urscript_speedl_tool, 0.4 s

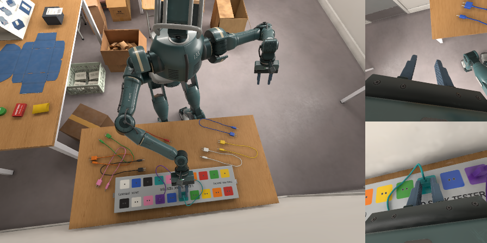R 45 975 28, 8 67 -74, -99 0 -10, 21. L 481 789 599, 25 93 -28, -93 31 20, 42. Base. Camera 1045, 4 91 41, 100 -4 0

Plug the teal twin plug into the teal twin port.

speedl(in_tool([0.026, 0.001, -0.024, 0.00, 0.00, 0.00]), a=5) # right
rq_move(255) # right
speedl(in_tool([0.000, 0.000, 0.000, 0.00, 0.00, 0.00]), a=5) # left
rq_move(157) # left
set_base([0.000, 0.000, 0.000])
